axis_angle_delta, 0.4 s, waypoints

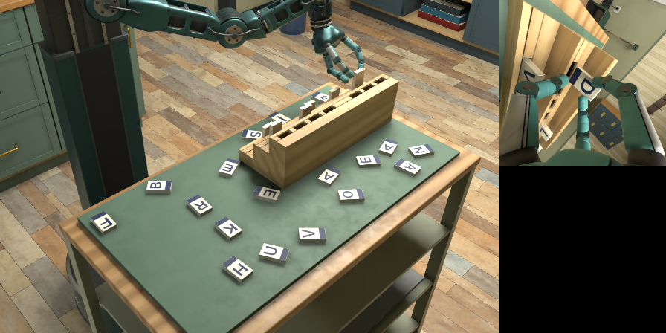R 445 541 1000, 82 5 -57, 57 3 82, 39, tips 0 -34 152, 22 13 154, -20 12 154. Base. Camera 1337 -547 1776, -60 49 -63, 63 78 0

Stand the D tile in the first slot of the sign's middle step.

position: 0.0 0.0 -0.2; rotation: 0.13 0.32 0.94 0.2; gripper: 2.4; index: -1.2 -0.7 -0.5; middle: 1.2 -0.8 -0.6
base: 0.0 0.0 0.0
